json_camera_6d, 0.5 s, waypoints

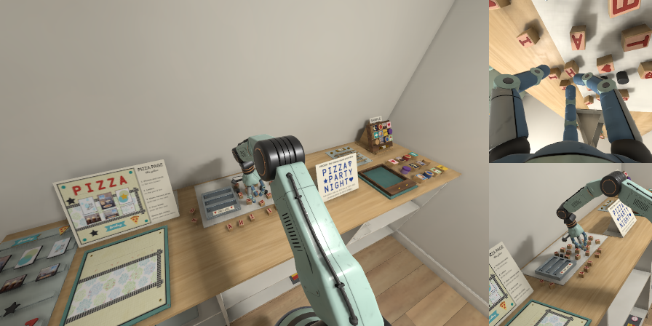R 68 165 850, 31 84 44, 47 -54 70, 31, tips 0 -44 146, 12 7 147, -12 7 146. Base. Camera 736, 0 -79 -62
{"arm": {"position": [0.068, 0.165, 0.850], "rotation": [-0.828, 0.013, 0.561, 0.465, -0.543, 0.699], "gripper": 0.031, "thumb": [0.000, -0.044, 0.146], "index": [0.012, 0.007, 0.147], "middle": [-0.012, 0.007, 0.146]}, "base": [0.000, 0.000, 0.000]}

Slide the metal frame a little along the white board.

{"arm": {"position": [-0.022, 0.188, 0.829], "rotation": [-0.987, 0.100, 0.123, 0.047, -0.556, 0.830], "gripper": 0.032, "thumb": [0.000, -0.044, 0.146], "index": [0.011, 0.007, 0.147], "middle": [-0.012, 0.007, 0.146]}, "base": [0.000, 0.000, 0.000]}
